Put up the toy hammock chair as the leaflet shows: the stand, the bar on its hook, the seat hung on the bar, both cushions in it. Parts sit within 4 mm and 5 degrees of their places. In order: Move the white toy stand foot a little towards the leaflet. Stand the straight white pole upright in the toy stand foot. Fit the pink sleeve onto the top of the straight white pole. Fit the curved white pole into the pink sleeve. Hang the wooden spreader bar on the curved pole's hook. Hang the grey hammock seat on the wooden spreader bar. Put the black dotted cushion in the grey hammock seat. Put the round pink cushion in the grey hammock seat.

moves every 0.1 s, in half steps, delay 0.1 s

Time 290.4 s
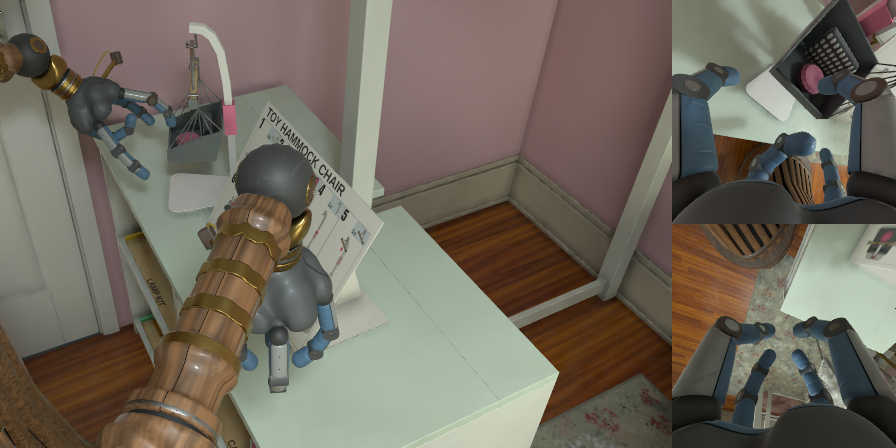C540 R488686401499600500599501513042t500469678i531500679m500531679r469500679e455629303 L408723571568573509572431511029t500574678i590500679m500526613r390500679e325637473

Lt500499499
Lt500498499
Lt500498499
L502500500498494500500t500497499e498498498
L508500498496488499500e494494499
L515502495491482498500t500497499e488490500
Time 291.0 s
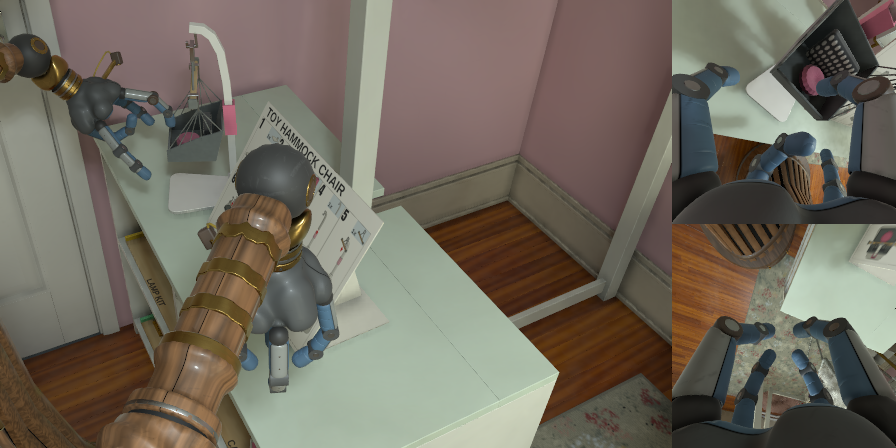C540 R488686401499600500599501513042t500469678i531500679m500531679r469500679e455629303 L408723571568573511572432514025t500570676i590500679m500526613r390500679e325637473

L521504494487474496500t500497499e486488503
L525504493485470497500t500497499e495494495
L523504493485470497500t500497499e498498492
L525504493485472497500t500497498e494496499
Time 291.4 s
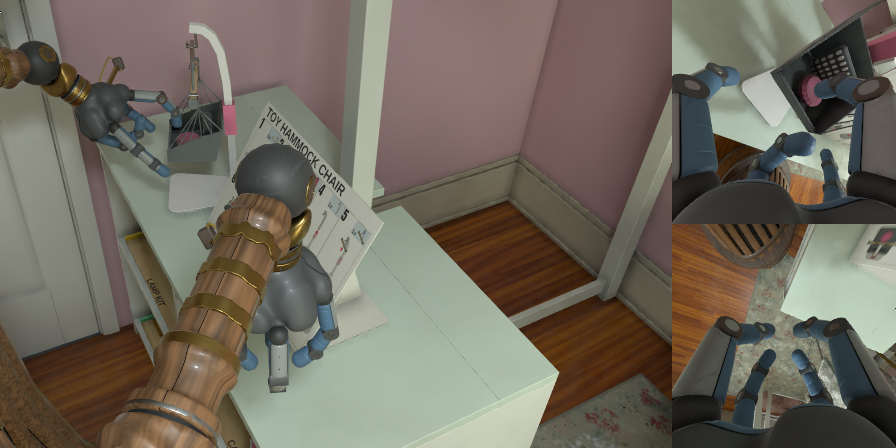C540 R488686401499600500599501513042t500469678i531500679m500531679r469500679e455628303 L413724570566573516565433535021t500567675i590500679m500526613r390500679e323635473

L525504493485472497500e491492506
L522506500489478496500t500497498e499500506
L520512506493486497500t500497498e511510506
L516516511t500497498e521520504
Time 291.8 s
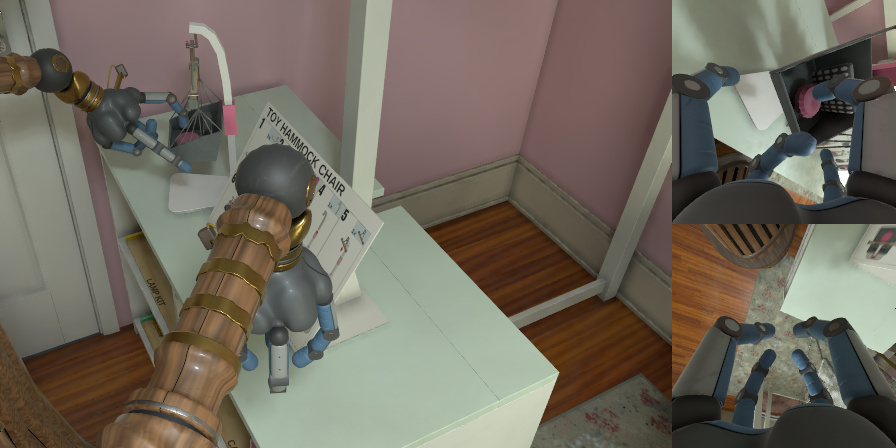C540 R488686401499600500599501513042t500469678i531500679m500531679r469500679e455629303 L419726570565573522555436553017t500562672i590500679m500526613r390500679e323635474

L513518514e529524500
L508518511e525520501
L505514505
L500514502t500498498
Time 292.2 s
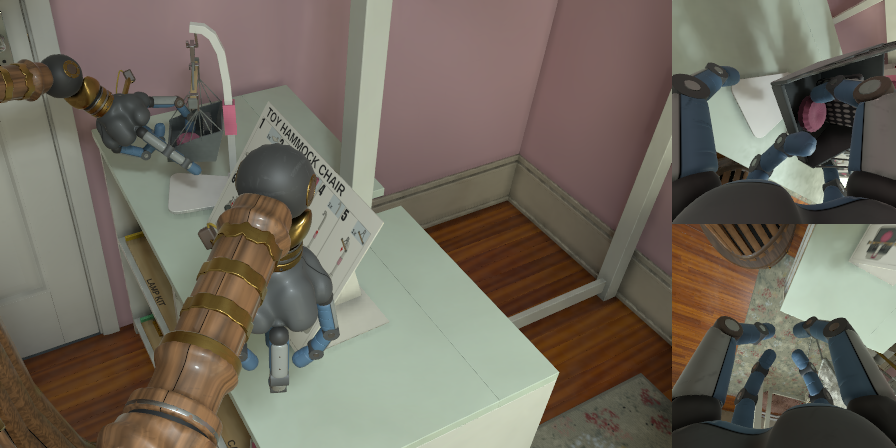C540 R488686401499600500599501513042t500469678i531500679m500531679r469500679e455629303 L422730573565573522555436553015t500561671i590500679m500526613r390500679e328639474

L498512500t500498499
L500510500t500499500
L498508500
Lt500501501
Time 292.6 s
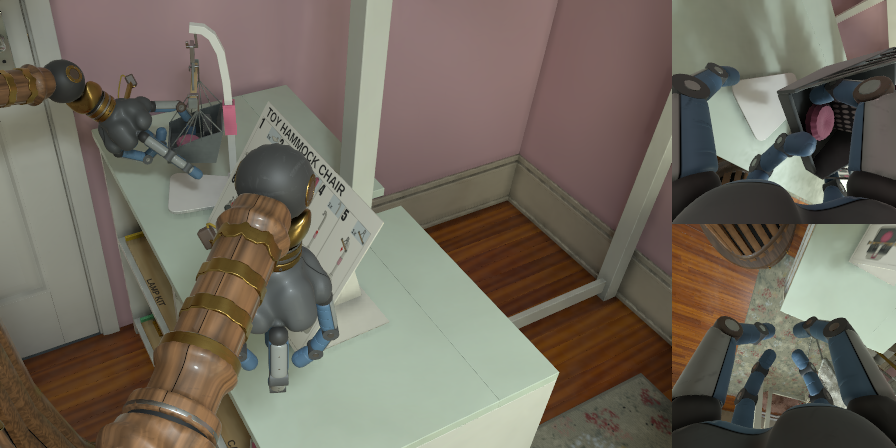C540 R488686401499600500599501513042t500469678i531500679m500531679r469500679e455629303 L422733573565573522555436553014t500559670i590500679m500526613r390500679e329640475

L498500498t500500499
Lt500499498
Lt500499498
Lt500499499
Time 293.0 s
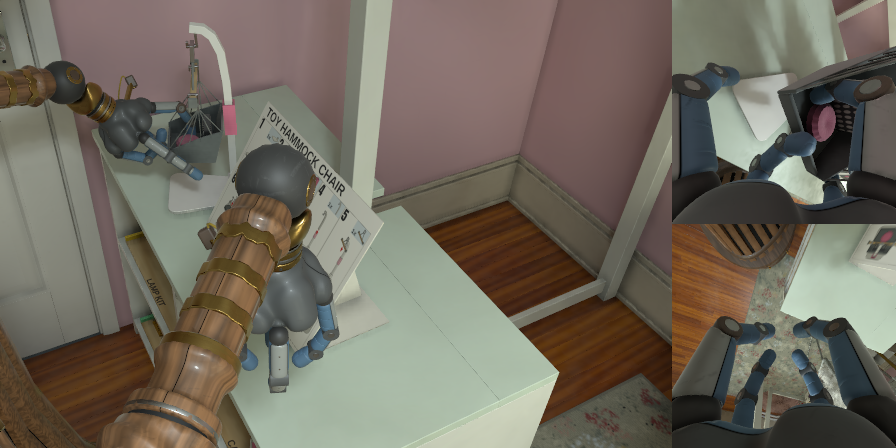C540 R488686401499600500599501513042t500469678i531500679m500531679r469500679e455629303 L422733573565573522555436553014t500559669i590500679m500526613r390500679e329640475

Lt500500501
hold
hold
L498498500t500499499
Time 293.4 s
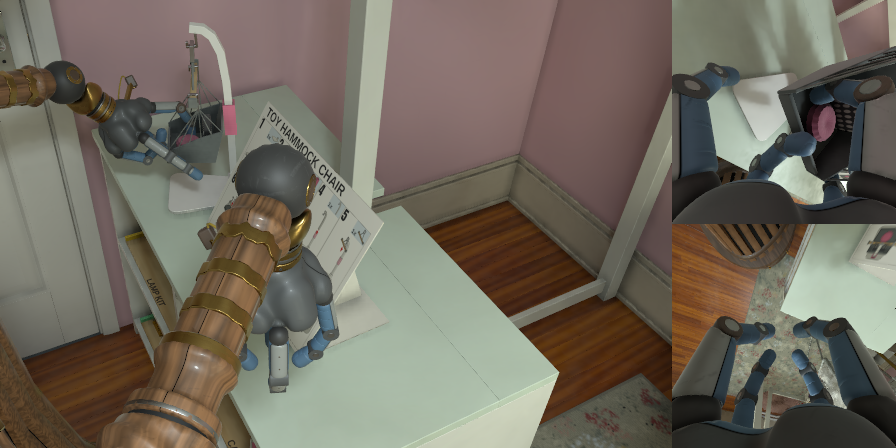C540 R488686401499600500599501513042t500469678i531500679m500531679r469500679e455629303 L422733573565573522555436553014t500559670i590500679m500526613r390500679e329640475

L498496502t500498498
L496490503t500499499
L496486503t500501501
L498484500
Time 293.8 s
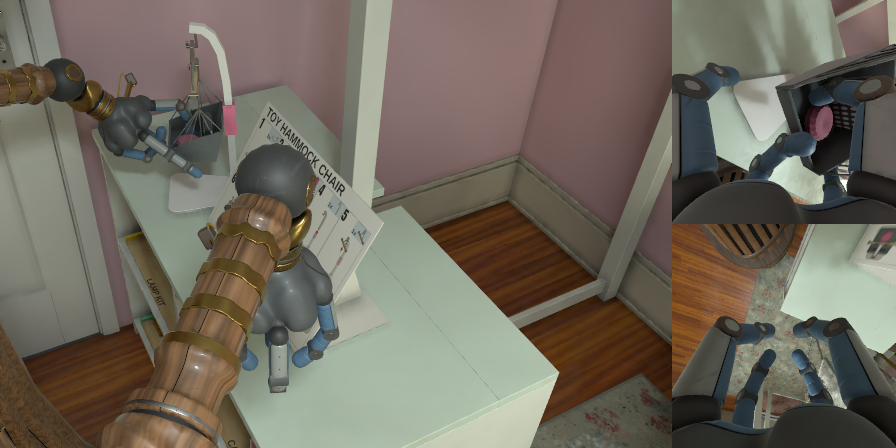C540 R488686401499600500599501513042t500469678i531500679m500531679r469500679e455629303 L422731574564573522555436553013t500558669i590500679m500526613r390500679e328640475

L499480496
L496476491t500501501
L493474485e473478497
L493474485e470476502
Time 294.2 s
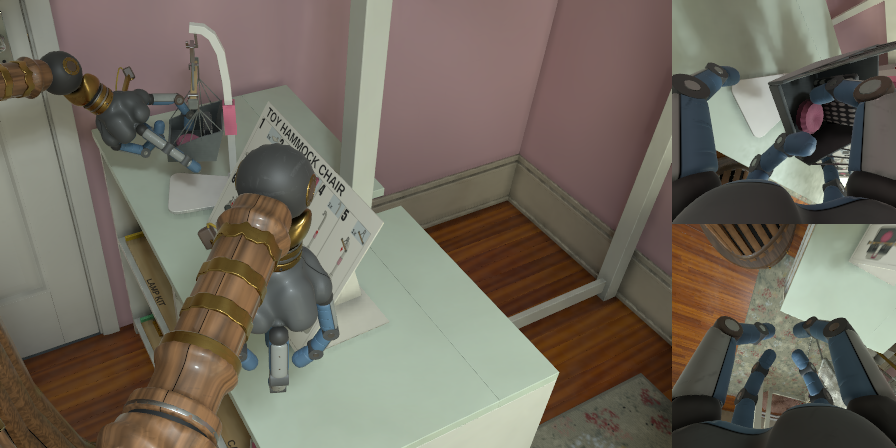C540 R488686401499600500599501513042t500469678i531500679m500531679r469500679e455629303 L421726572564573522555436553015t500560670i590500679m500526613r390500679e325637474

L494480489e481484498
L496490493
hold
hold
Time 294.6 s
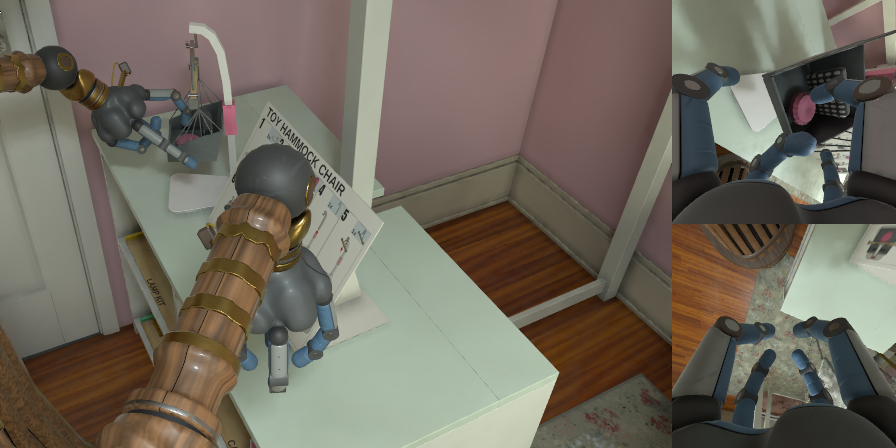C540 R488686401499600500599501513042t500469678i531500679m500531679r469500679e455629303 L421724570564573522555436553015t500560670i590500679m500526613r390500679e323635473

hold
L493500497502506500500
L489500494506512499500
L484502493509520496500
L480504492511526496500
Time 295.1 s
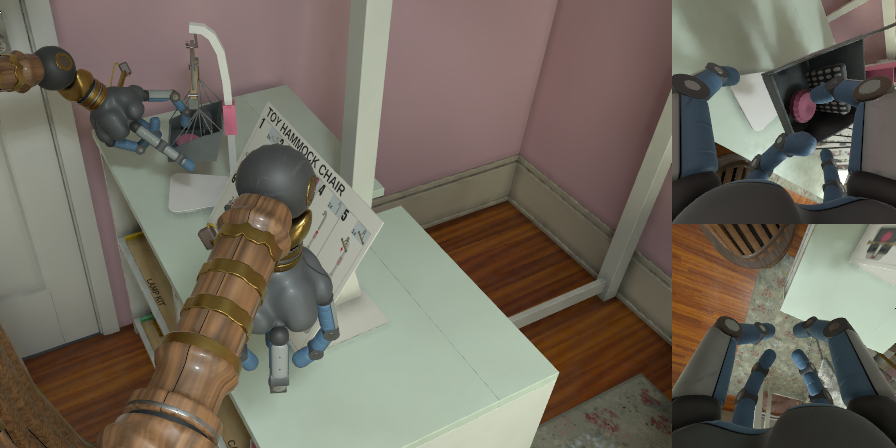C540 R488686401499600500599501513042t500469678i531500679m500531679r469500679e455629303 L420724570566573521557435550015t500560670i590500679m500526613r390500679e322634474

L478506492511530496500
L480504492511530496500
L482504491513528495500
L480504490511528496500
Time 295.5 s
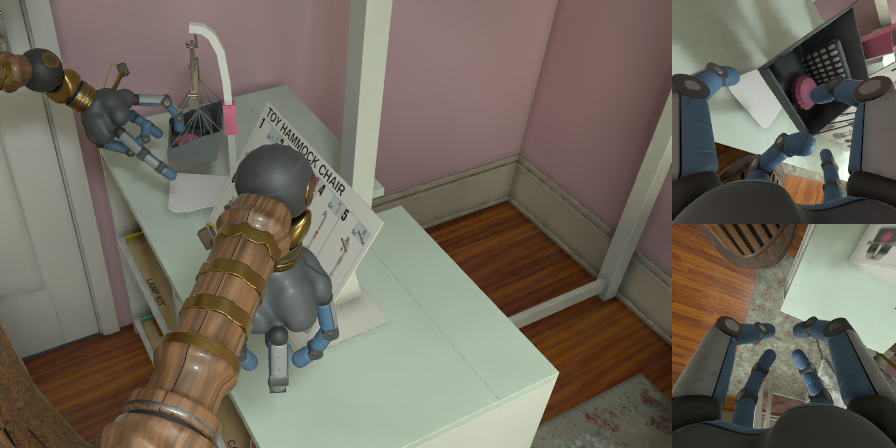C540 R488686401499600500599501513042t500469678i531500679m500531679r469500679e455629303 L416725567571569512564429530015t500560670i590500679m500526613r390500679e319631478

L484502491509522496500e495494517
L489502494507516496500e496496513
Le500500508
L496498501500502500500
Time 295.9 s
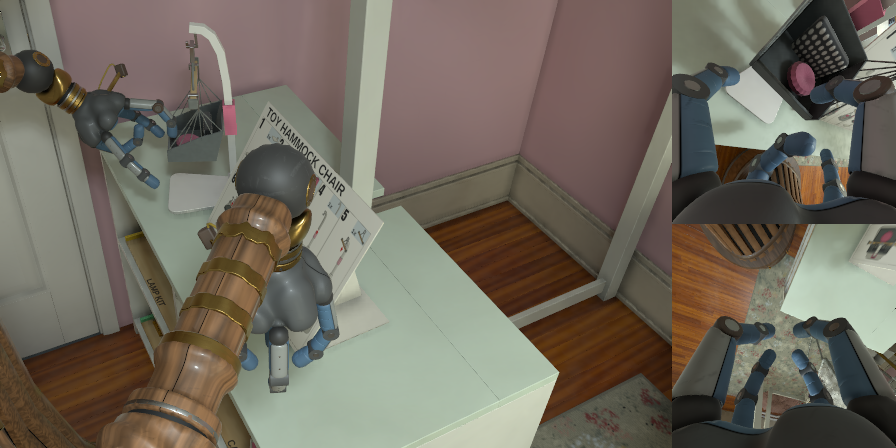C540 R488686401499600500599501513042t500469678i531500679m500531679r469500679e455629303 L413726565575566505565425513015t500560670i590500679m500526613r390500679e318630481

L498498500
hold
hold
hold
Lt500518504
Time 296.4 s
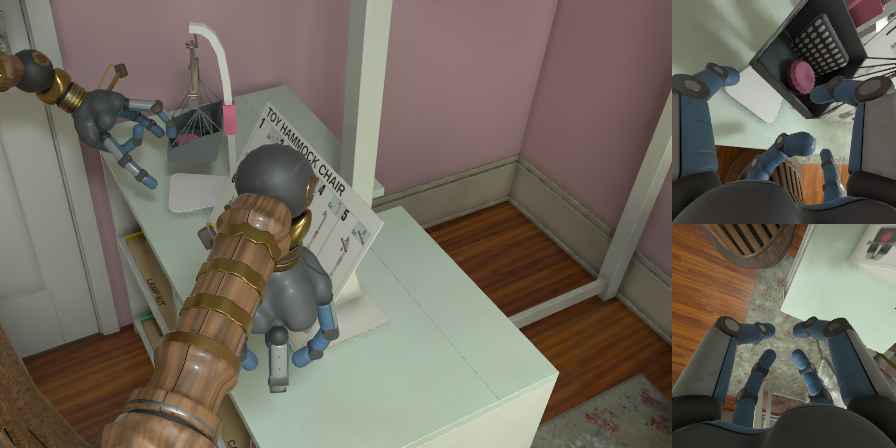C540 R488686401499600500599501513042t500469678i531500679m500531679r469500679e455629303 L413726566575567504566426513015t500560670i590500679m500526613r390500679e318630481

hold
Lt500514503
Lt500506502
hold
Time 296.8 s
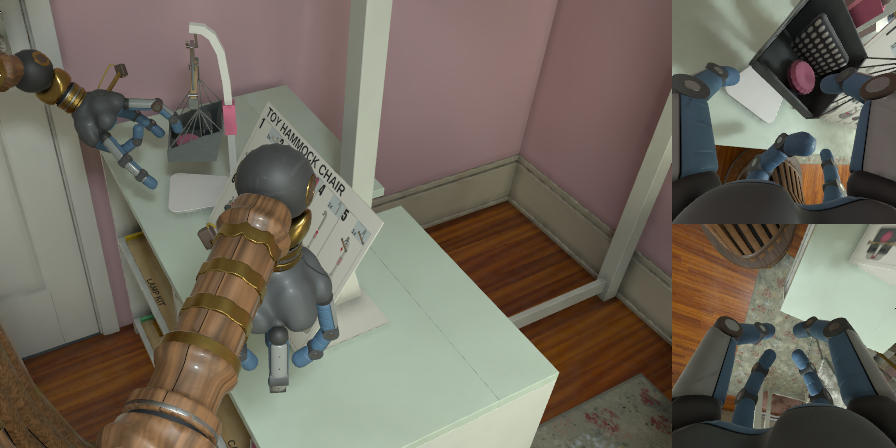C540 R488686401499600500599501513042t500469678i531500679m500531679r469500679e455629303 L413726566575567504566426513034t500580676i590500679m500526613r390500679e318630481

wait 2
Lt500499500
Lt500499499
hold
Lt500499499
hold
L498500498
L503502493498498500500
L508506488494494501500
L515510483490492502500
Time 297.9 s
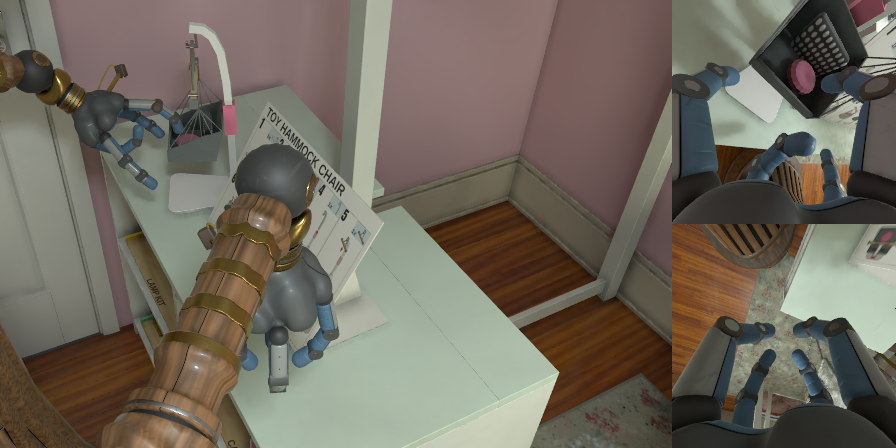C540 R488686401499600500599501513042t500469678i531500679m500531679r469500679e455629303 L413726565574567504566426514033t500578675i590500679m500526613r390500679e318630481

L520512480488490502500
L521514482492492502500
L520512486496496501500
L516510489
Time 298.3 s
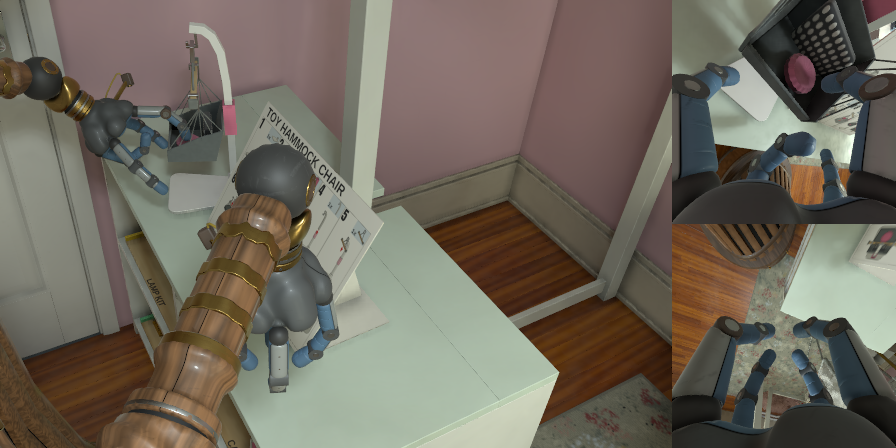C540 R488686401499600500599501513042t500469678i531500679m500531679r469500679e455629303 L418729561573568504565428524033t500578675i590500679m500526613r390500679e319632480

L511506494
L505502497
hold
hold
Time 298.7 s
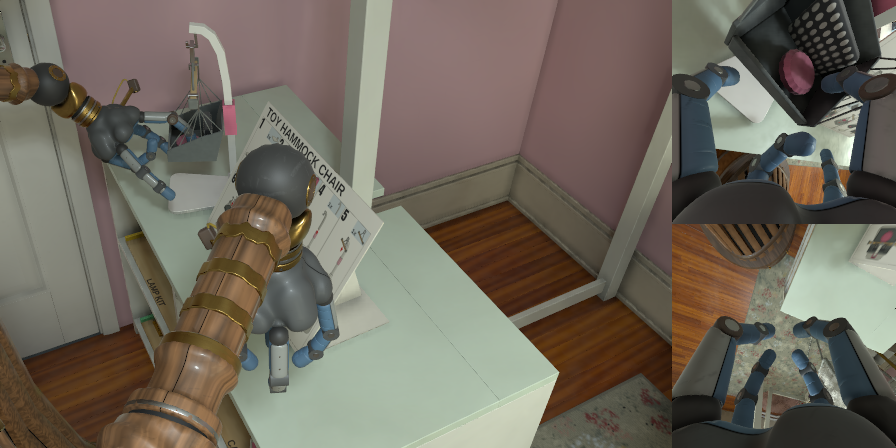C540 R488686401499600500599501513042t500469678i531500679m500531679r469500679e455629303 L421731560573568504566428524033t500578675i590500679m500526613r390500679e320632480

hold
L500504500
L504508499498500498500
L508512498
L506514499
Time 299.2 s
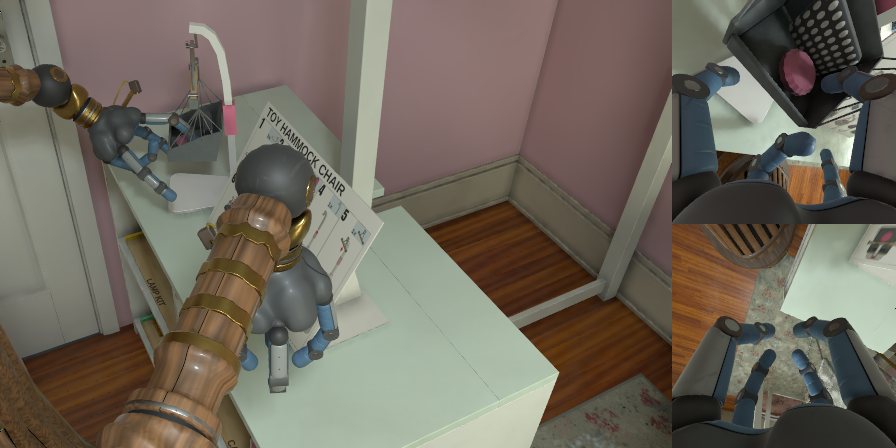C540 R488686401499600500599501513042t500469678i531500679m500531679r469500679e455629303 L421732560573568503565428525033t500578675i590500679m500526613r390500679e322634481

L502514500
L498514500
L496508503
L495502505
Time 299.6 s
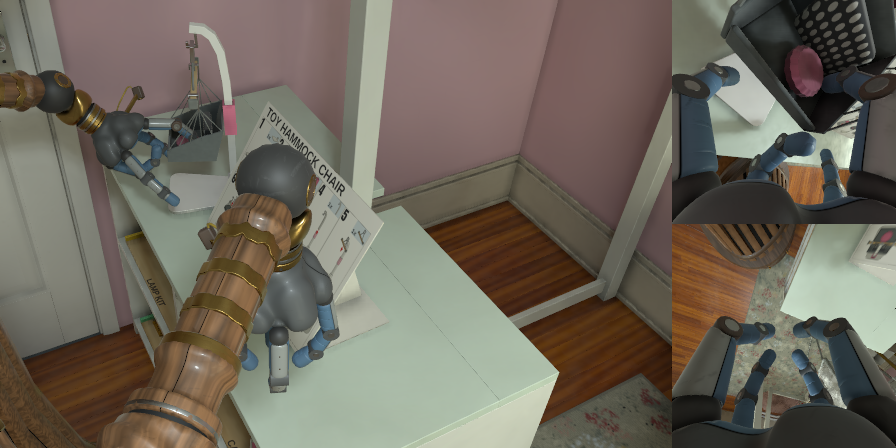C540 R488686401499600500599501513042t500469678i531500679m500531679r469500679e455629303 L422735560573568503565428525033t500578675i590500679m500526613r390500679e323635481

L493500505
L495500505
L495498503
L495498503
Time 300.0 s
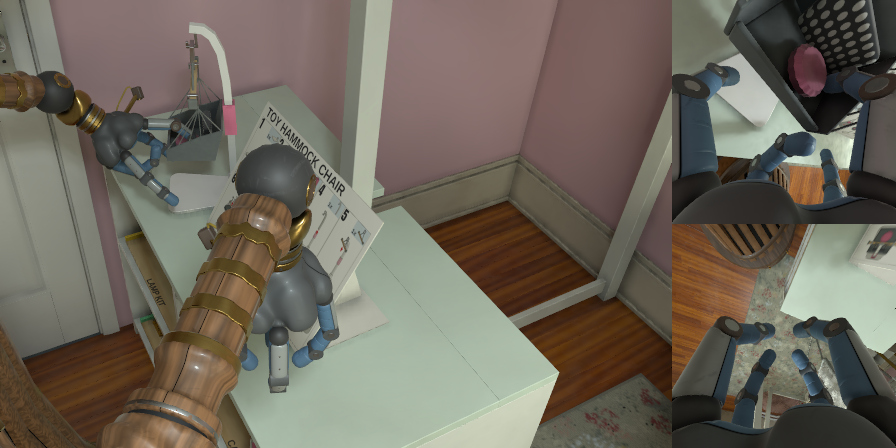C540 R488686401499600500599501513042t500469678i531500679m500531679r469500679e455629303 L422736561573568503565428525033t500578675i590500679m500526613r390500679e323635482

hold
hold
hold
hold
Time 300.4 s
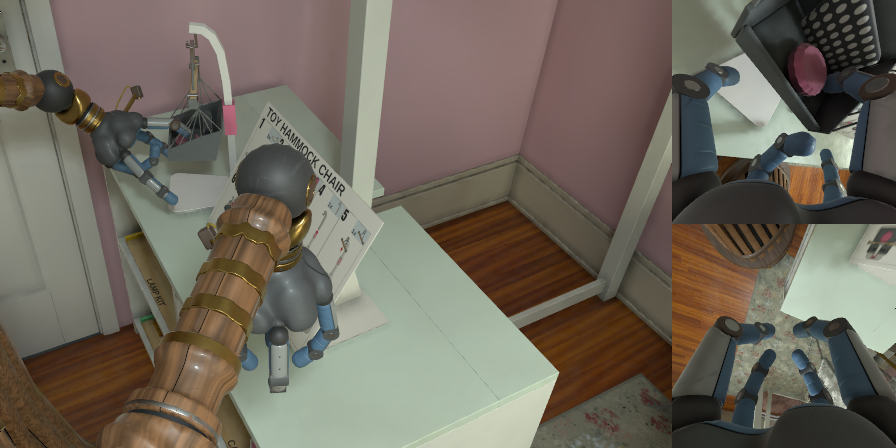C540 R488686401499600500599501513042t500469678i531500679m500531679r469500679e455629303 L421736562573568503565428525033t500578675i590500679m500526613r390500679e323635482

L498498502
hold
L499500504
hold
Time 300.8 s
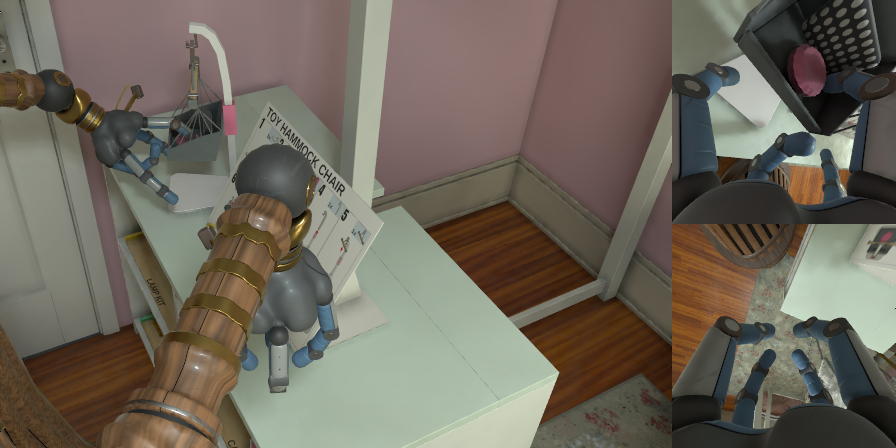C540 R488686401499600500599501513042t500469678i531500679m500531679r469500679e455629303 L421735562573568503565428525033t500578675i590500679m500526613r390500679e324636483

L500498502
hold
hold
hold
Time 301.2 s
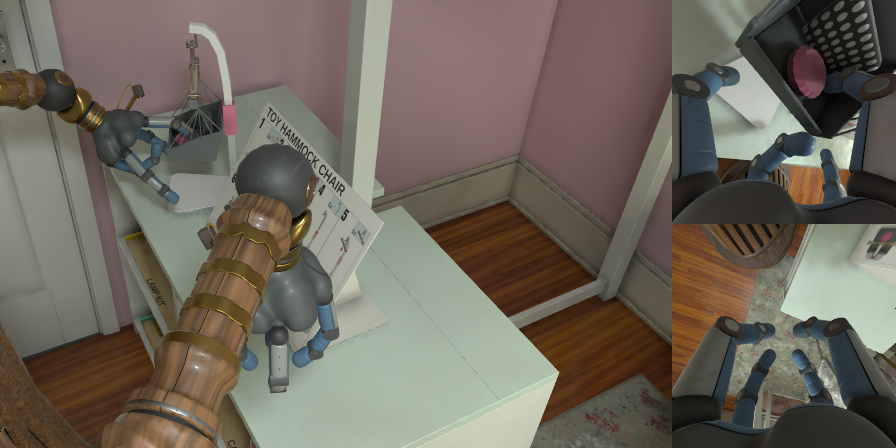C540 R488686401499600500599501513042t500469678i531500679m500531679r469500679e455629303 L421735563573568503565428525033t500578675i590500679m500526613r390500679e324636483

L497500496
L498498492
L498490492
L499482494
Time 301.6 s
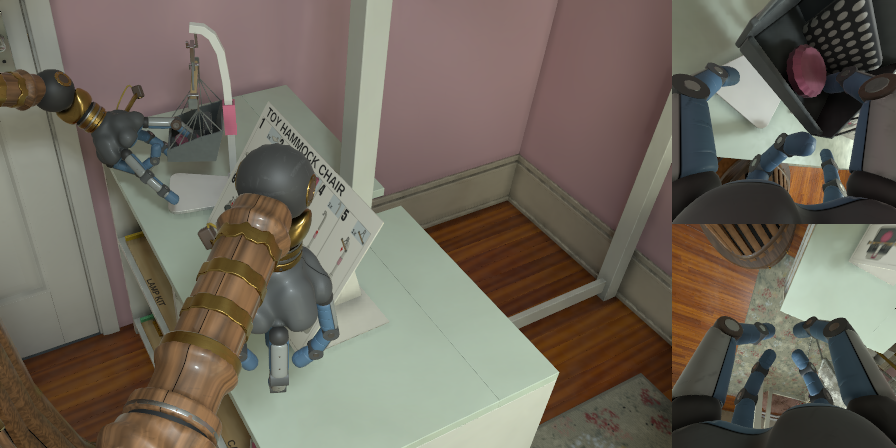C540 R488686401499600500599501513042t500469678i531500679m500531679r469500679e455629303 L422735562573568503565428525033t500578675i590500679m500526613r390500679e323635482

L496478499500500502500
L495474507502500502500
L493474518505500503500
L492474524507500507500
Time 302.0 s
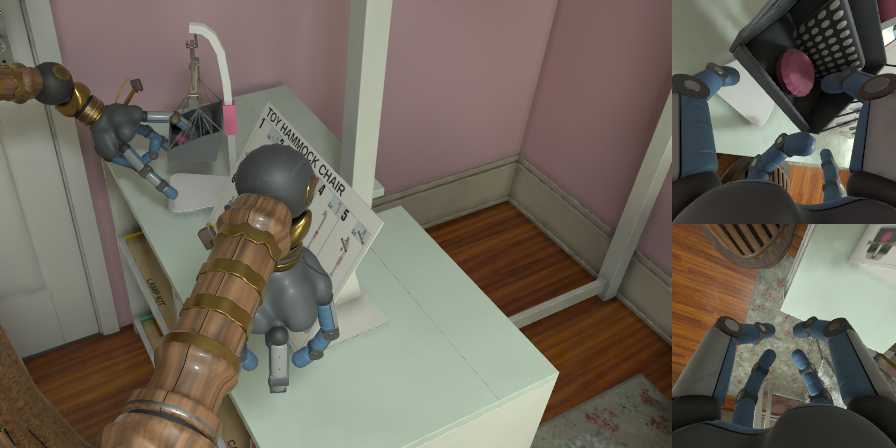C540 R488686401499600500599501513042t500469678i531500679m500531679r469500679e455629303 L421730563572569504566429524033t500578675i590500679m500526613r390500679e321633482

L493478528507500507500
L496482529507500507500e491490516
L496488523507500505500e493492516
L497490517505498503500
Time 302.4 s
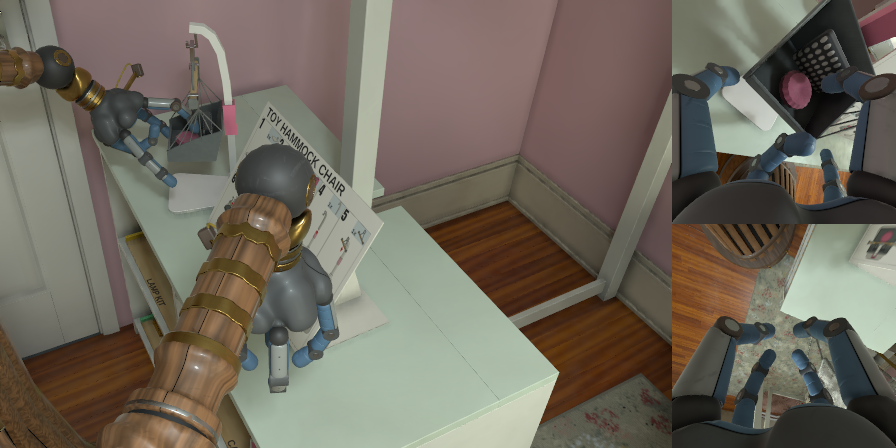C540 R488686401499600500599501513042t500469678i531500679m500531679r469500679e455629303 L420727569569572508570431521033t500578675i590500679m500526613r390500679e319631485

L496494509502498502500
hold
hold
hold
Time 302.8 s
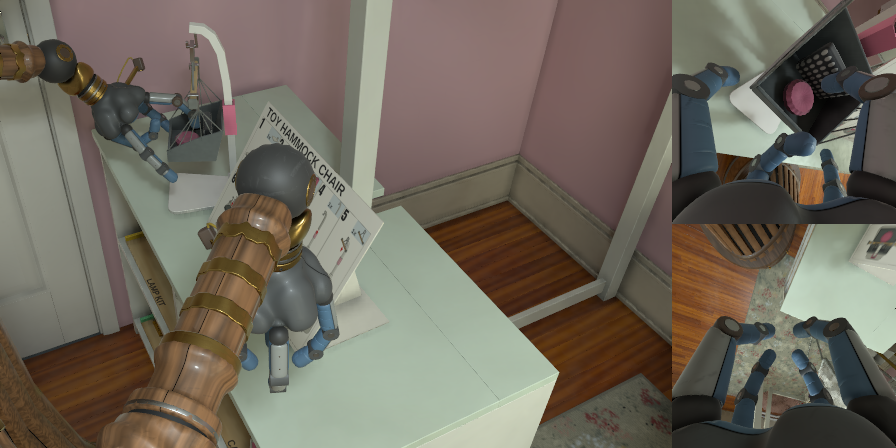C540 R488686401499600500599501513042t500469678i531500679m500531679r469500679e455629303 L420726571568573510571432520033t500578675i590500679m500526613r390500679e319631486

L500498500
L504498501
L506498501502502500500
L506498501
L506498499500500500500
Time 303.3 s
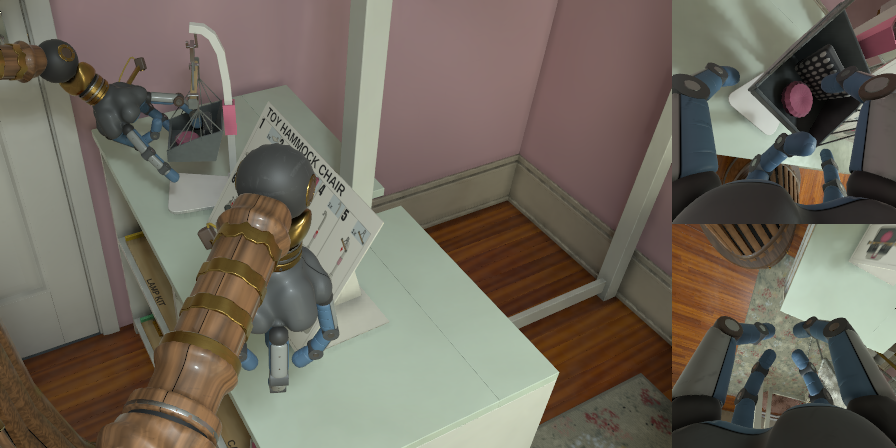C540 R488686401499600500599501513042t500469678i531500679m500531679r469500679e455629303 L421725571568573510571432519033t500578675i590500679m500526613r390500679e319631487

L506498499
L506496499
L506496501
L504498501
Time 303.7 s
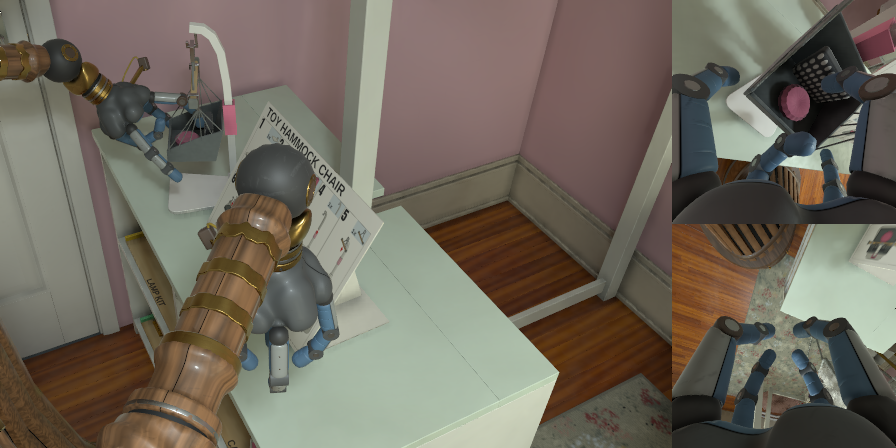C540 R488686401499600500599501513042t500469678i531500679m500531679r469500679e455629303 L422725571568573510571432519033t500578675i590500679m500526613r390500679e319631487

L502498500
L502498500
hold
hold
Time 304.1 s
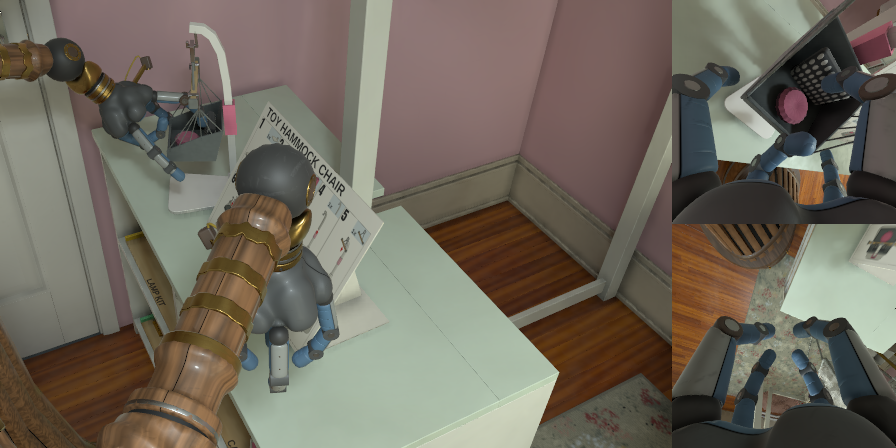C540 R488686401499600500599501513042t500469678i531500679m500531679r469500679e455629303 L423725572568573510571432519033t500578675i590500679m500526613r390500679e320632488

hold
hold
hold
L500498498
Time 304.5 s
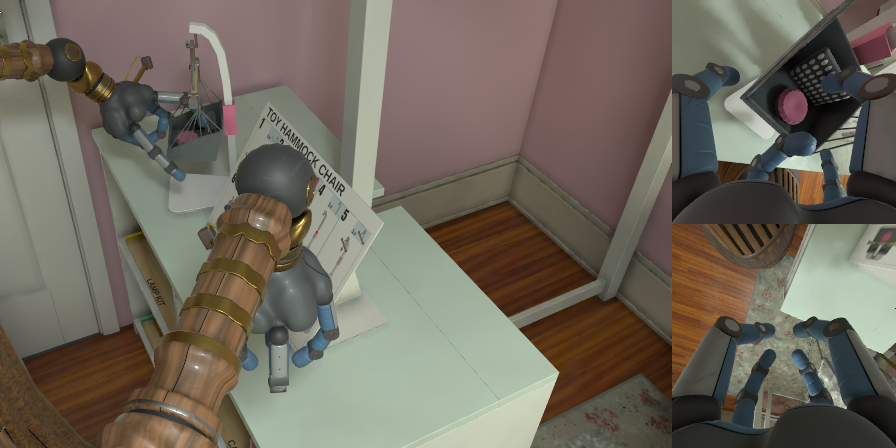C540 R488686401499600500599501513042t500469678i531500679m500531679r469500679e455629303 L424725572568573510571432519033t500578675i590500679m500526613r390500679e320632488

L502498500
L502498500
L502500500
hold
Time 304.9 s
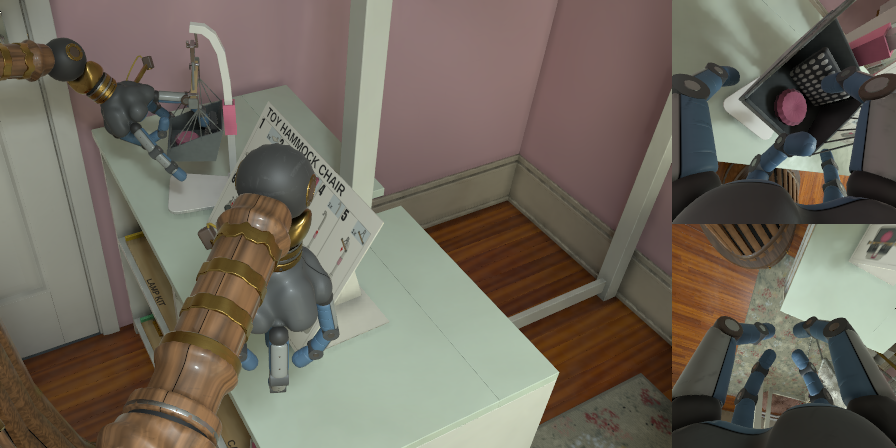C540 R488686401499600500599501513042t500469678i531500679m500531679r469500679e455629303 L424725572568573510571432519033t500578675i590500679m500526613r390500679e320632488

L500498500
hold
L500498498
hold
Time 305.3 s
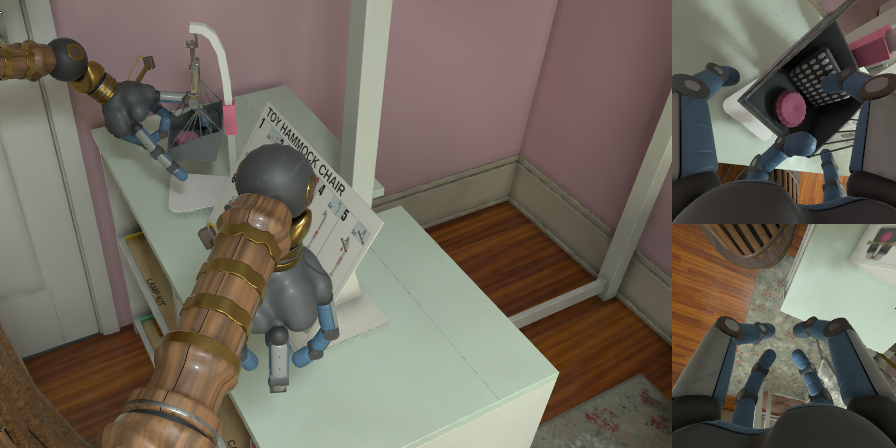C540 R488686401499600500599501513042t500469678i531500679m500531679r469500679e455629303 L425725572568573510571432519033t500578675i590500679m500526613r390500679e320632488

hold
Lt500499500
Lt500500501
hold
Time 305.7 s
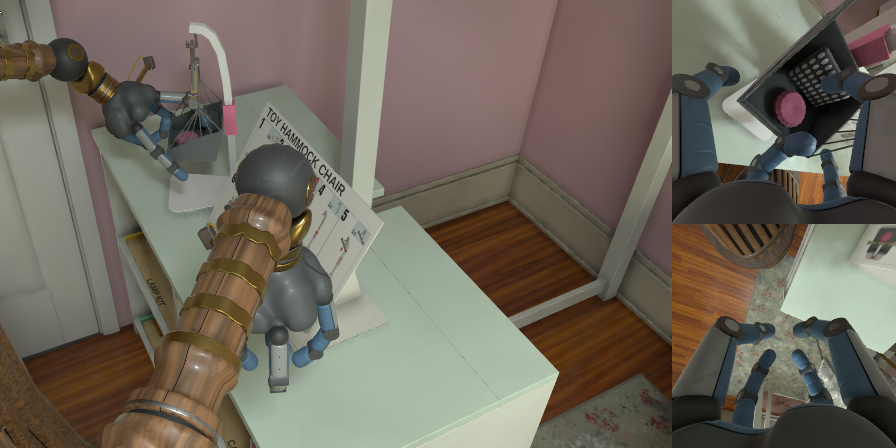C540 R488686401499600500599501513042t500469678i531500679m500531679r469500679e455629303 L425725572568573510571432519032t500578675i590500679m500526613r390500679e321632488

Lt500501500
Lt500500498
L496498499t500503498
Lt500500498
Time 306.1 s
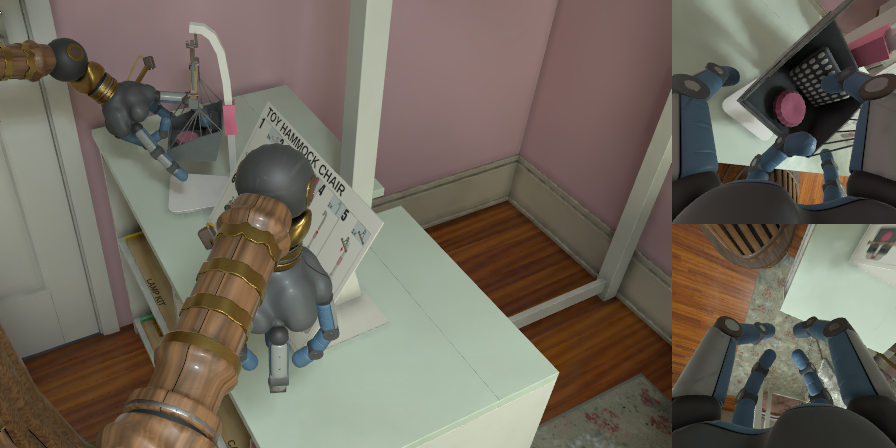C540 R488686401499600500599501513042t500469678i531500679m500531679r469500679e455629303 L425725572568573510571432519033t500578674i590500679m500526613r390500679e320632488

Lt500499500
Lt500499501
Lt500500502
hold
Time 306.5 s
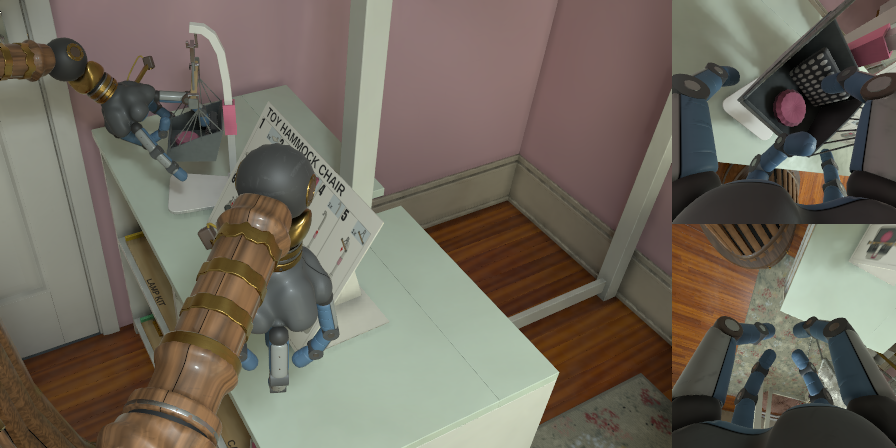C540 R488686401499600500599501513042t500469678i531500679m500531679r469500679e455629303 L425725572568573510571432519033t500578674i590500679m500526613r390500679e320632488

hold
hold
hold
hold
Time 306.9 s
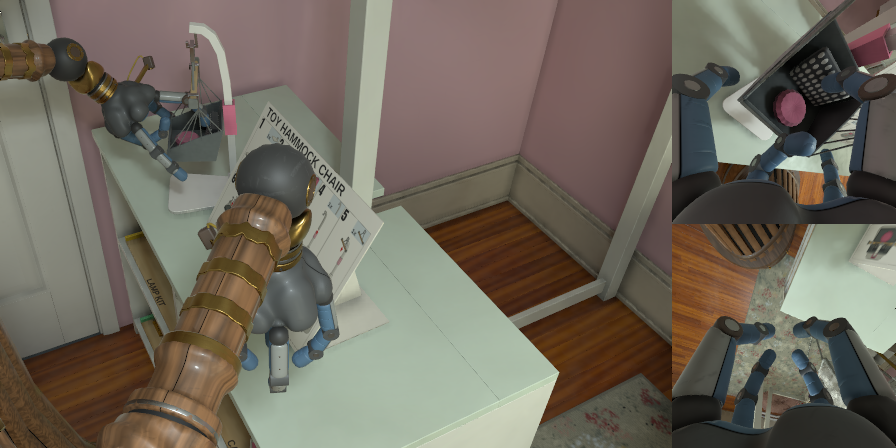C540 R488686401499600500599501513042t500469678i531500679m500531679r469500679e455629303 L425725572568573510571432519033t500579675i590500679m500526613r390500679e320632488

hold
hold
hold
hold
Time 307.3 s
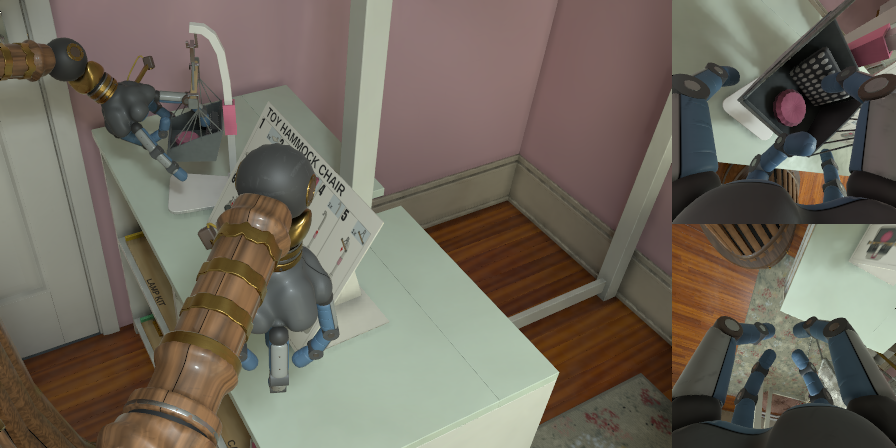C540 R488686401499600500599501513042t500469678i531500679m500531679r469500679e455629303 L425725572568573510571432519033t500578675i590500679m500526613r390500679e320632488

hold
hold
hold
hold
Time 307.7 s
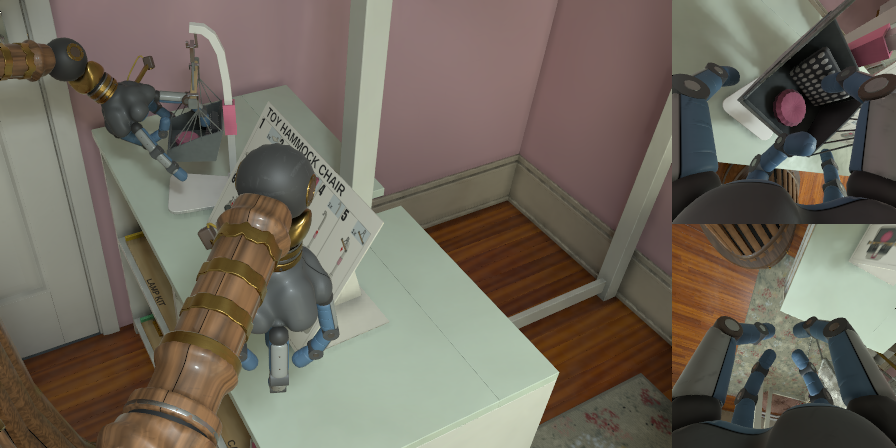C540 R488686401499600500599501513042t500469678i531500679m500531679r469500679e455629303 L425725572568573510571432519033t500578675i590500679m500526613r390500679e320632488

hold
L496500499
L494500499
L494500499
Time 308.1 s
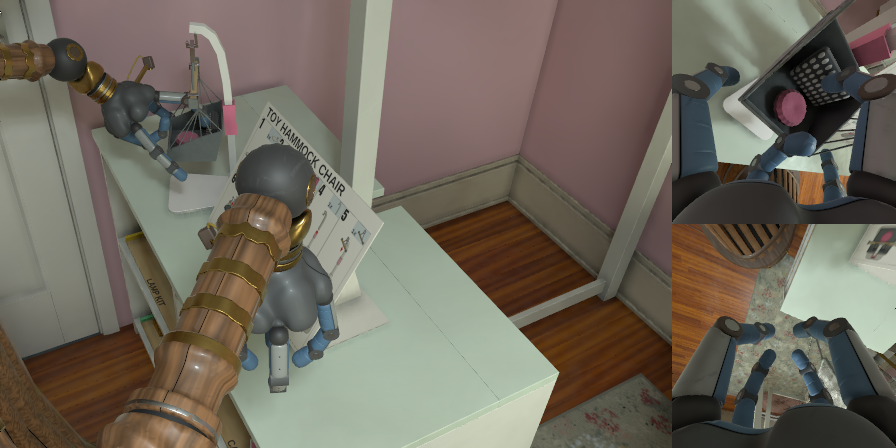C540 R488686401499600500599501513042t500469678i531500679m500531679r469500679e455629303 L424725572568573510571432519033t500578675i590500679m500526613r390500679e320632488

L493498497
L493498497
L493498497
L494500499
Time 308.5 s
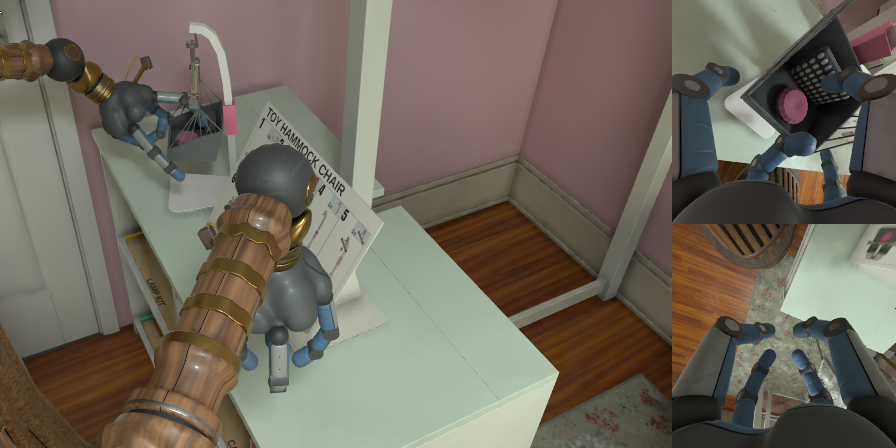C540 R488686401499600500599501513042t500469678i531500679m500531679r469500679e455629303 L423725572568573510571432519033t500578675i590500679m500526613r390500679e320632487

L494500499
L494500499
L493500497
L491500498
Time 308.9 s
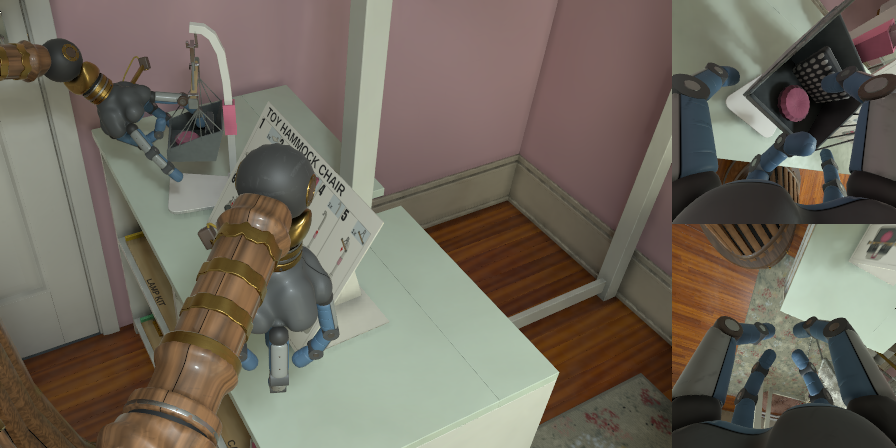C540 R488686401499600500599501513042t500469678i531500679m500531679r469500679e455629303 L422725571568573510571432519033t500578675i590500679m500526613r390500679e320632487

L489498498
L483498497
L475496495
L466496494
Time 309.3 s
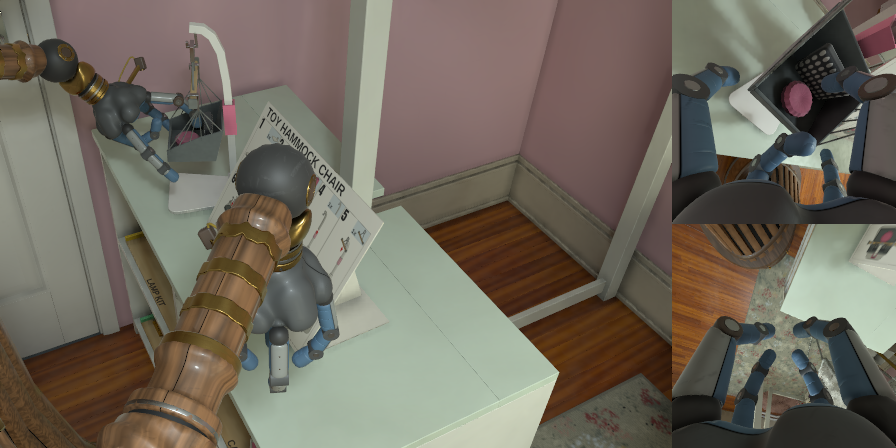C540 R488686401499600500599501513042t500469678i531500679m500531679r469500679e455629303 L419725571568573510571432519033t500578675i590500679m500526613r390500679e318630485

L469496496e486486493
L475496497e487488496
hold
L496498499
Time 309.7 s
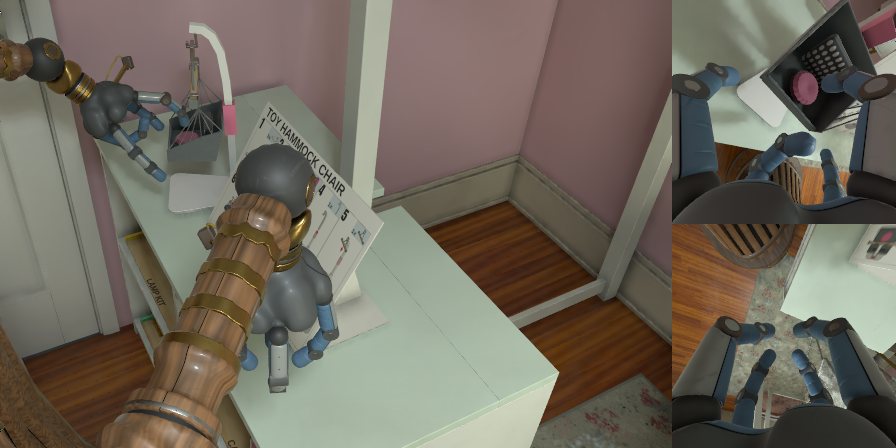C540 R488686401499600500599501513042t500469678i531500679m500531679r469500679e455629303 L414725570568573510571432519033t500578675i590500679m500526613r390500679e316628484

hold
hold
L487494498501500496500
L477488496504502489500
L464476493504502481500
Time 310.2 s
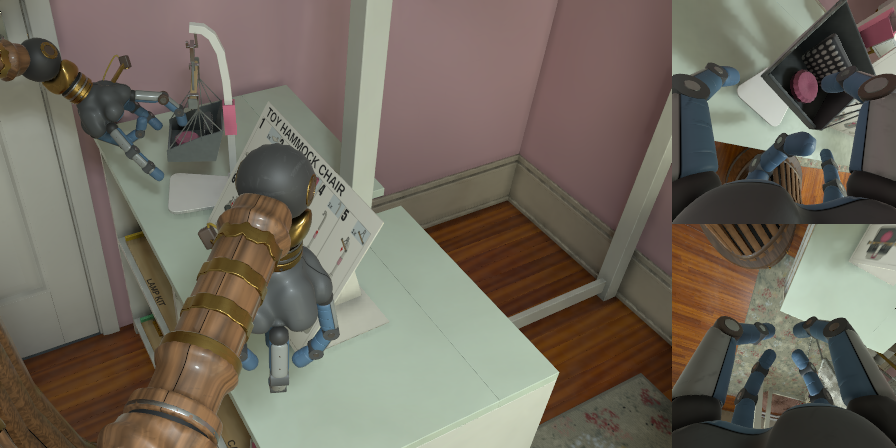C540 R488686401499600500599501513042t500469678i531500679m500531679r469500679e455629303 L412723570570570510568429518033t500578675i590500679m500526613r390500679e316628482

L459462488505504475500
L469446478507506472500
L492432469509506472500
L511422463507506472500e493488456
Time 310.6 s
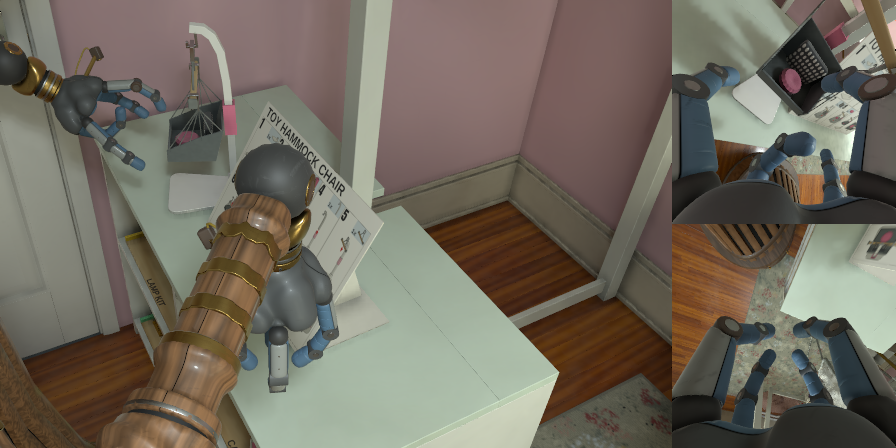C540 R488686401499600500599501513042t500469678i531500679m500531679r469500679e455629303 L406712566583555511554417511033t500578675i590500679m500526613r390500679e316628469

L524416457505508475500e475468476
L528414454505510475500e462454491
L526414456505510473500e458448502
L526418458505508473500e468456502
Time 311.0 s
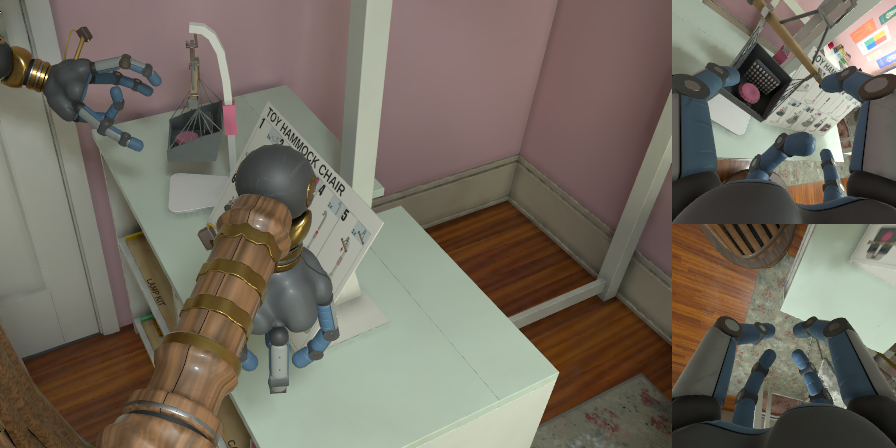C540 R488686401499600500599501513042t500469678i531500679m500531679r469500679e455629303 L412695557591541509540409505033t500578675i590500679m500526613r390500679e311622466

L531426463503508475500e483474495
L540446474502506479500e495494503
L546466487502504481500e507514507
L551480498501502485500e520530506
